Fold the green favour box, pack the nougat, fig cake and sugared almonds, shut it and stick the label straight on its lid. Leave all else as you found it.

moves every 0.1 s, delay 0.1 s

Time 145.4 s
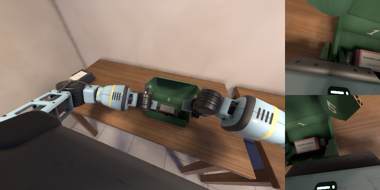C549 R565618322516591539595496470000e617566253 L511633348517583554595501469023e426576318 E520548

hold
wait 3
R501504498497501501540 L499508503504500500532
R501495497496501501540 L499498502
R502486496498497500540 L498482497
R504477496502492499538 L496467492e494485503
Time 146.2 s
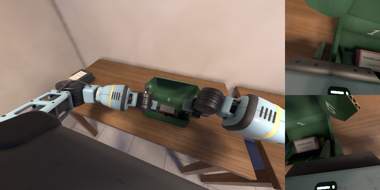C549 R565615320515592536596496471030e617564251 L510630346516582555595502470055e425575317 E520548

R507475493506485498500 L494459487502501499500e492479505
R510476493509479498500 L493457488502504500500e489479504
R511478493510477498500 L491462491503512501500e478478502
R510477494510477498500 L489466495505521501500
R510478495510477497500 L486469496506526501500
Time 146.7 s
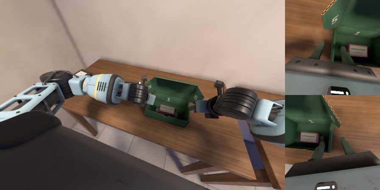C549 R570602317501585553600494507054e628558238 L505608341526579556588504453055e415563319 E520548

R511476499510477497500e517487468 L486468498507526501500
R513477504510477498500e514487470 L488469502506526501500
R515478508509477498500 L490470507506527501500
R513483513509479498500 L494474513506526501500
R509491516508482498500 L499481518505523501500
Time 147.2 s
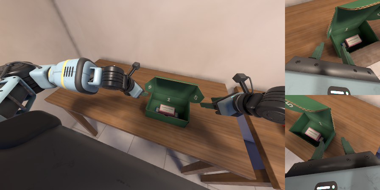C549 R576590320479574563588486546054e636553224 L500591344551573546555514418055e395552312 E520548

R502505518505489499500 L507498519503514501500
R497516519 L513513517
R494519517500499500500 L515518512
R495514512 L511515508
R498507505 L505508504
